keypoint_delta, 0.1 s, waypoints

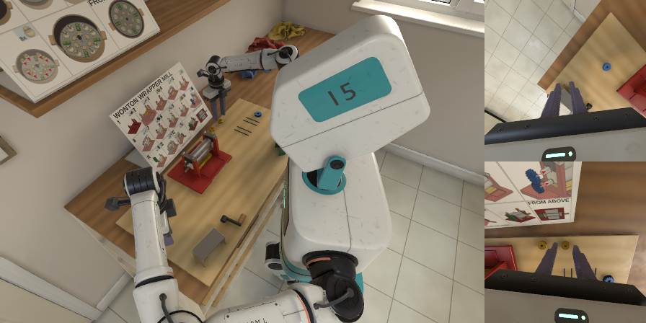R -109 852 1001, 0 100 0, 66 0 76, 39. L -209 724 329, 0 100 0, -29 0 96, 22. Base. Camera 1773, 0 77 64, 100 0 0

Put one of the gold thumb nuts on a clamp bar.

R503504500498500500498500500 L499500500502500500502500500 B500500500
